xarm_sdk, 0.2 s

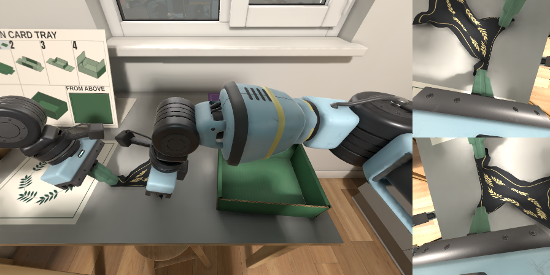R 419 117 796, -1 35 -94, 100 1 -1, 0. L 440 239 796, 1 -35 -94, -100 -1 -1, 0. Base. Head 0 46. Camera 239 -1 1154, 70 0 -72, 0 -100 0
right.set_servo_cartesian([419.2, 116.9, 795.7, -179.4, -20.2, 90.4])
right.set_gripper_position(0)
left.set_servo_cartesian([440.1, 239.4, 795.6, -179.3, -20.4, -89.6])
left.set_gripper_position(0)
base.move(0.0, 0.0, 0.0)
head.move(-0.1, 45.8)

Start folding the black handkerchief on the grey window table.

right.set_servo_cartesian([421.2, 104.4, 788.8, -179.4, -17.7, 90.3])
left.set_servo_cartesian([436.2, 245.0, 788.8, -179.8, -18.4, -89.4])
base.move(0.2, 0.0, 0.0)
